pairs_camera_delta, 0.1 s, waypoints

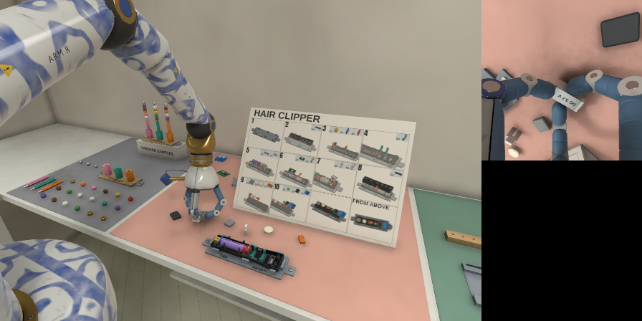R -107 156 717, -3 98 20, 20 -19 96, 21, tips 0 -17 130, 18 6 132, -18 7 132. Base. Camera 467, -2 -90 -44

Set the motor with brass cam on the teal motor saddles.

position x=+33 y=-24 z=-47 rotation rx=-0.2 ry=-15.0 rz=-7.4 grip=-15 thumb thumb_x=+0 thumb_y=+0 thumb_z=+0 index index_x=-8 index_y=-1 index_z=-4 middle middle_x=+8 middle_y=-2 middle_z=-4 | base forward=-1 left=-1 turn_left=+0.0
